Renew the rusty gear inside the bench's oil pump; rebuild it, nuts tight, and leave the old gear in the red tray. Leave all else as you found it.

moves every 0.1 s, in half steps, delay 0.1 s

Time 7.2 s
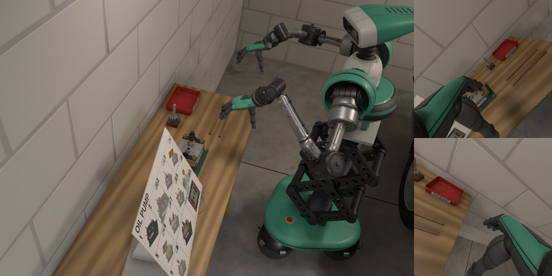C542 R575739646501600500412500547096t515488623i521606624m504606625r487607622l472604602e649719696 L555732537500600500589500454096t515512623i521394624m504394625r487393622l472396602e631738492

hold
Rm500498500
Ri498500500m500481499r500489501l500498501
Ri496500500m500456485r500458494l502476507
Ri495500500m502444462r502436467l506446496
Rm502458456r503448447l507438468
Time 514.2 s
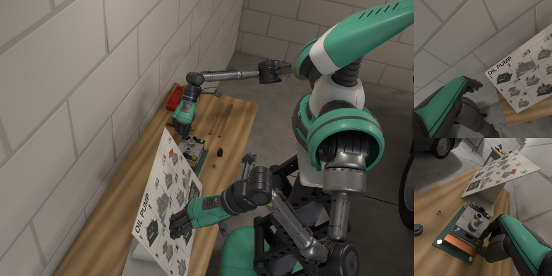C542 R508763544501600500469501405002t515535624i516559625m506544574r490540565l479539559e588717600 L518698389500600500600500492096t515512623i521394624m504394625r487393622l472396602e600708379

R500500500500594500500i503482493m500500497r500500497
R500500500499590503500t502511496i502490496r500500498
R501500502498558501500t501502500i500498500m500500501r500500501l500500501
R500500500500524500500t501497501i499502501
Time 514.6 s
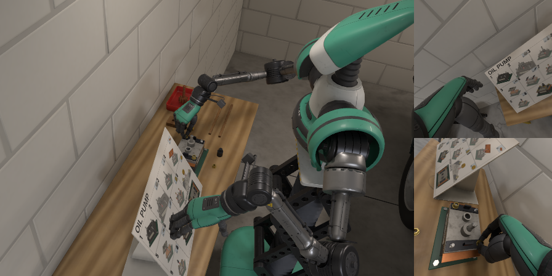C542 R508763544501600501422501437000t513538623i516555624m506544570r490540561l479539556e597719603 L518698389500600500600500492096t515512623i521394624m504394625r487393622l472396602e600708379

Ri500503500
R500500500502502499500t502496500i500503500
hold
Ri499503500m500500501r500500501l500500501
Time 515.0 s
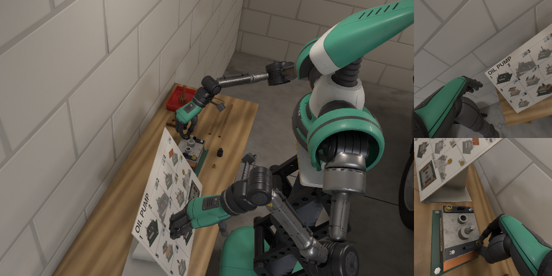C542 R508763544501600501416501446001t514535623i516558625m506544572r490540563l479539558e598719603 L518698389500600500600500492096t515512623i521394624m504394625r487393622l472396602e600708379

Rt500498500i499503500
Rt500498501m500500501r500500501
R499500498500496500500t500498501i499503501m500500501r500500501l500500501
R499500498500482500500i500502501r500500502
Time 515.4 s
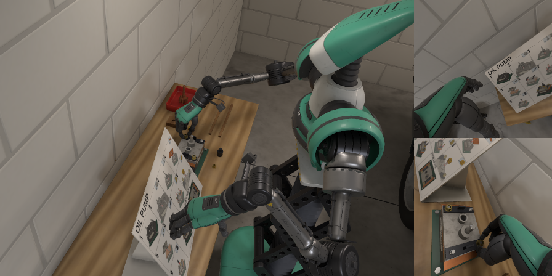C542 R508763544501600501416501446006t514532624i515561625m507544573r490540564l479539558e598719603 L518698389500600500600500492096t515512623i521394624m504394625r487393622l472396602e600708379

R500500500500464500500t501499500m500500501
R501500502500450500500i500501500
R502500499498448501500t500503500i500496500
R500500500498466501500i500495500
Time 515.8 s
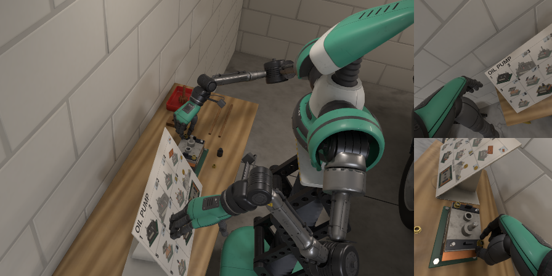C542 R508763544501600501433501426008t515531624i515563626m507544574r490540566l479539559e595718604 L518698389500600500600500492096t515512623i521394624m504394625r487393622l472396602e600708379

hold
Rt501500500
R502500499500510500500t501508498i502491497m500499499r500500499l500500499
R502500499500542500500t502515495i503484494m500500497r500500497l500500497
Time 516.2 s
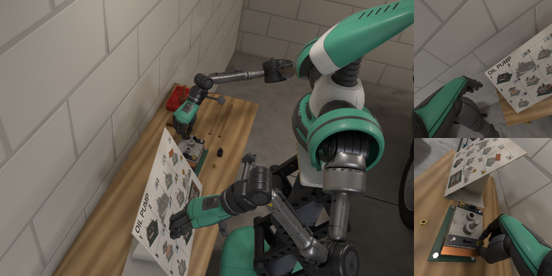C542 R508763544500600501441501420003t515533624i516558626m507544574r490540566l479539559e594717603 L518698389500600500600500492096t515512623i521394624m504394625r487393622l472396602e600708379

R500500500502576499500t502519493i504481492e530522495
R500502500500594500500m500500497r500500497
R500502500500590500500t502511496i501489495
R501500497500558500500t502503499i497496498m500500501r500500501
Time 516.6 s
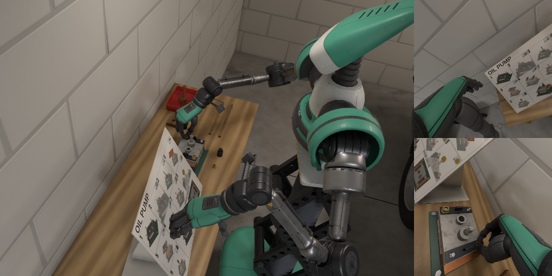C542 R508763544500600501409500459000t513538623i521554624m507544570r490540563l479539556e598720602 L518698389500600500600500492096t515512623i521394624m504394625r487393622l472396602e600708379

R501500497500526500500t502498501i496501500l500500501
Rt502498501i498501500
Rt501498500i499502500
R499502503t501497500i500505500
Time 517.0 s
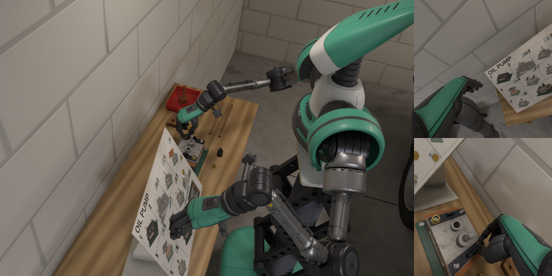C542 R508762543500600500403500476000t514535624i517555624m507544572r491540564l479539557e599724599 L518698389500600500600500492096t515512623i521394624m504394625r487393622l472396602e600708379

Ri500505500m500500501
Ri499504500r500500501l500500501
Rt500498501i499503501m500500501
Ri499503501m500500501r500500501l500500502
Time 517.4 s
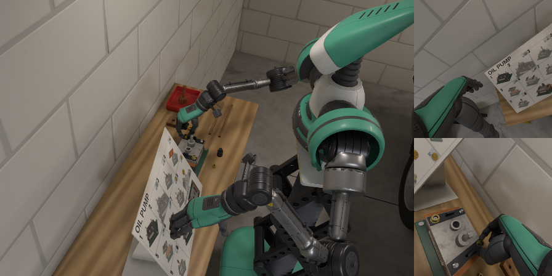C542 R508763544500600500403500476005t515532623i516561624m507544573r491540564l479539558e599724599 L518698389500600500600500492096t515512623i521394624m504394625r487393622l472396602e600708379

Rr500500501
Rt500499500i499501500m500500501
Ri499501500
Rt500499500
hold
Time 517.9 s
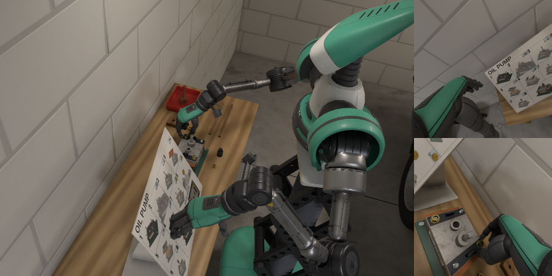C542 R508762544500600500403501476008t515531624i515563625m507544574r491540566l479539559e599724599 L518698389500600500600500492096t515512623i521394624m504394625r487393622l472396602e600708379

hold
hold
hold
hold
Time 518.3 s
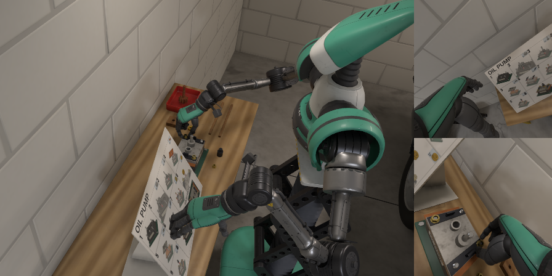C542 R508762544500600501403501476009t515530624i515564625m507544574r491540566l479539559e599724599 L518698389500600500600500492096t515512623i521394624m504394625r487393622l472396602e600708379

hold
hold
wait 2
R500502500500470500500
R500504500500438500500
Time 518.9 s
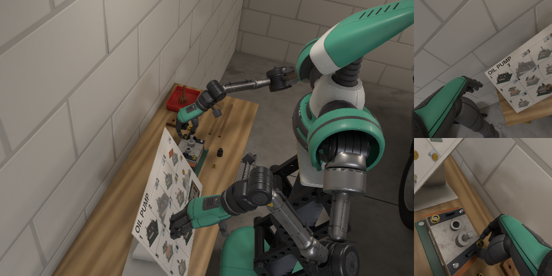C542 R508762544501600501403501476009t515530624i515564625m507544574r491540566l479539559e599724599 L518698389500600500600500492096t515512623i521394624m504394625r487393622l472396602e600708379

R499504503500408500500
R501504504500394500500
R498502504498386501500
R498498501497386502500
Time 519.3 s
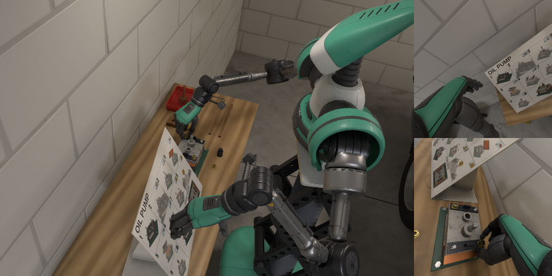C542 R508763544502600502431503428009t515530624i515564625m507544574r491540566l479539559e595717604 L518698389500600500600500492096t515512623i521394624m504394625r487393622l472396602e600708379

R499498498497388499500
R500496500497400499500t500503500i500498500
R500496500498436501500t500505500i500495500
Ri501495500
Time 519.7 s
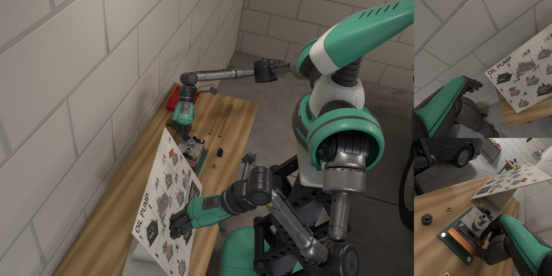C542 R508763544501600501500501400008t515530624i515563625m507544574r491540566l479539559e581714597 L518698389500600500600500492096t515512623i521394624m504394625r487393622l472396602e600708379

Rt500501500i500498500
R500500500500508500500t501508498i501492498m499499499r499501499l500500499
R500502500502540499500t501516495i502485495m500500497r500500497l500500497
R500502500502574499500t500501500i500499500m500500501r500500501l501500500
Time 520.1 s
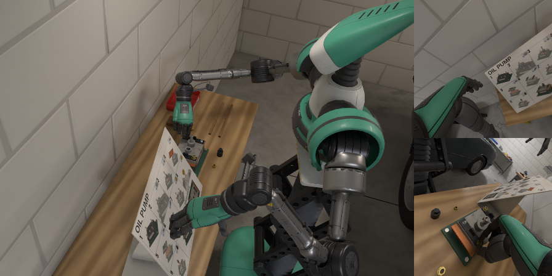C542 R508763544501600501509500400002t515534624i516558625m507544574r490540565l479539559e579714596 L518698389500600500600500492096t515512623i521394624m504394625r487393622l472396602e600708379

R501504502500594500500t501506498i501495498m500500499r500500499l501500500
R500504500498592501500t502508498i501494498l501500500
R500502500498562501500t501503499i500498499m500500499r500500499l500500499
R498502501501528502500t499499500i500501500l499500500
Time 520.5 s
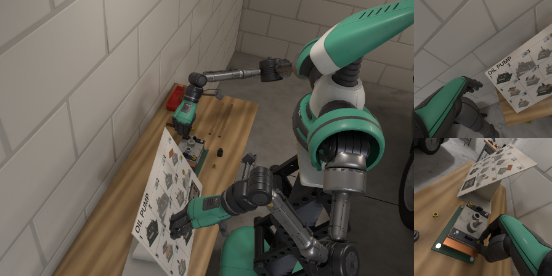C542 R508763544501600501454501411000t515538623i517555624m506544573r490540564l479539558e591716603 L518698389500600500600500492096t515512623i521394624m504394625r487393622l472396602e600708379

R497504502t499497500i500502500l499500500
Rt499496500i500504500
Rt499495500i499505500
Ri499504500r500500501
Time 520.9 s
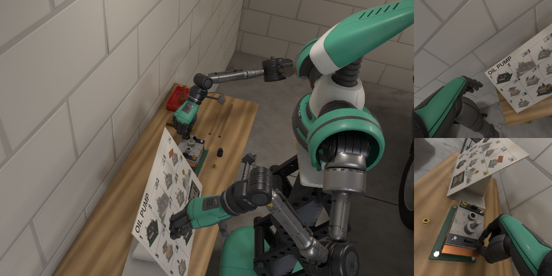C542 R508763544500600501444501417001t515535623i516557624m507544572r490540564l478539558e593716604 L518698389500600500600500492096t515512623i521394624m504394625r487393622l472396602e600708379

R500500500t500497501i499504501m500500501l501500501
hold
Rt501499501r500500501
Rt501499500i500501500m500500501l500500501
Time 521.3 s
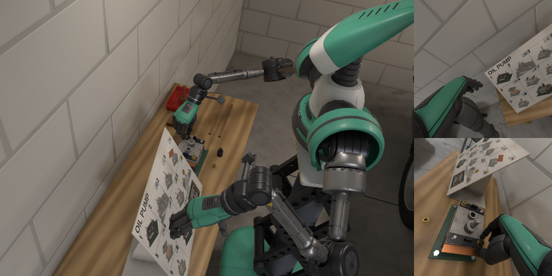C542 R508763544500600501444501417008t514530624i515563625m507544573r490540565l479539559e593716604 L518698389500600500600500492096t515512623i521394624m504394625r487393622l472396602e600708379

R500496500
R500480500
R502460499t500498500i500503500
R510444493500492500500t500498500
R523436485500484500500
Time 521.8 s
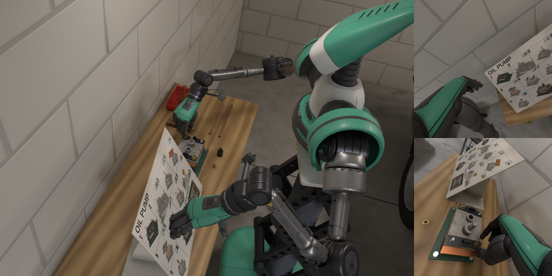C542 R508758544500600501444501417010t515529624i515564625m507544574r490540566l479539559e592715604 L518698389500600500600500492096t515512623i521394624m504394625r487393622l472396602e600708379

R542438473500470500500
R557452463499460498500
R564496459499454498500
R565542457501454497500
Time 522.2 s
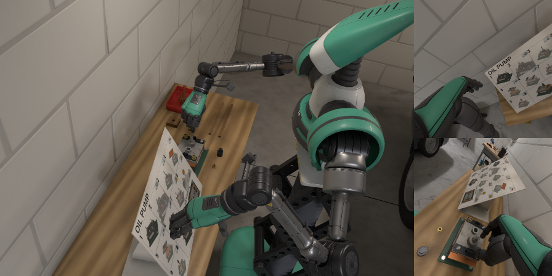C542 R517747538500600501464501407012t515528624i516566625m507544574r490540566l479539559e592712606 L518698389500600500600500492096t515512623i521394624m504394625r487393622l472396602e600708379

R563572457501456497500
R558576460500458500500
R556578461498460501500
R554576465500462500500
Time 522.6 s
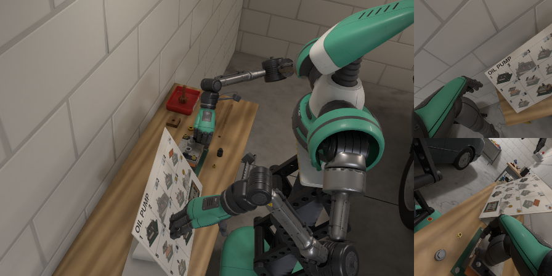C542 R530761529500600501494501400012t515528624i516566625m507544574r490540566l479539559e593716604 L518698389500600500600500492096t515512623i521394624m504394625r487393622l472396602e600708379

R544564472499470498500
R530550480499480498500
R515532490500490500500
R505518497
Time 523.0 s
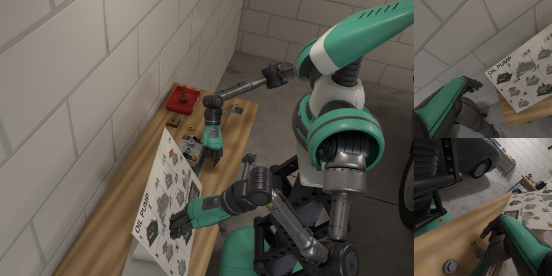C542 R538773524501600500513500401012t515528624i516566625m507544574r490540566l479539559e594720600 L518698389500600500600500492096t515512623i521394624m504394625r487393622l472396602e600708379

R503508501
hold
R500500500
hold
R500500500500496500500
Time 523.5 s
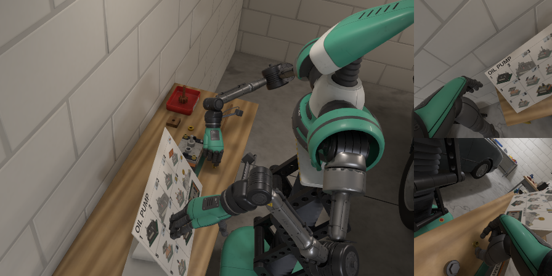C542 R538775524501600501514501401012t515528624i516566625m507544574r490540566l479539559e595721600 L518698389500600500600500492096t515512623i521394624m504394625r487393622l472396602e600708379

R500498500500476500500
R500498500500452500500
R498498497500434500500
R499500498500426500500
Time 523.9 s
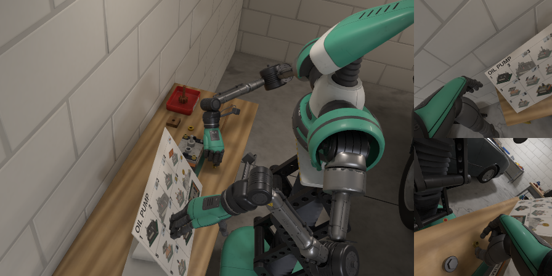C542 R538775524500600501530501405012t515528624i516566625m507544574r490540566l479539559e591721598 L518698389500600500600500492096t515512623i521394624m504394625r487393622l472396602e600708379

R501498497500430500500
R501498497500440500500
R502500499500458500500
R500500500500474500500
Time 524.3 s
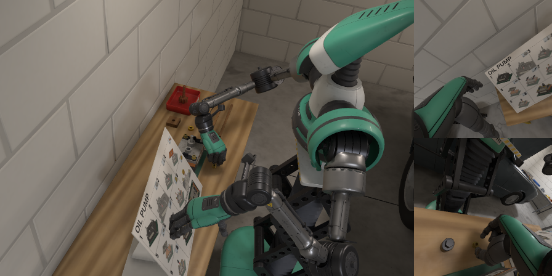C542 R538775523500600500571500429012t515528624i516566625m507544574r490540566l479539559e581720590 L518698389500600500600500492096t515512623i521394624m504394625r487393622l472396602e600708379

R498500501500488500500
R500500500
hold
hold
